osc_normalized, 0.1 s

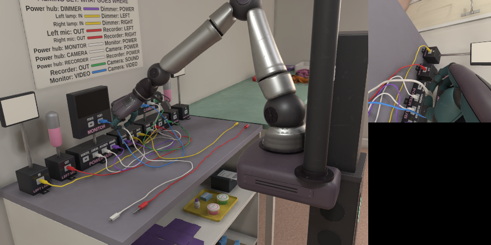R 594 127 173, 53 -22 -82, 31 95 -6, 2, tips 18 34 106, 18 58 108, 6 45 63, -10 43 56, -22 42 51. Base. Camera -188 905 519, 53 -80 -30, -84 -54 -5

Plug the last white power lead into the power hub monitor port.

[0.090, 0.046, -0.111, -0.002, 0.002, 0.072, 1.00, 0.002, 0.011, -0.007, 0.002, -0.011, -0.010, 0.000, 0.000, 0.000, 0.000, 0.000, 0.000, 0.000, 0.000, 0.000, 0.000, 0.000, 0.000]
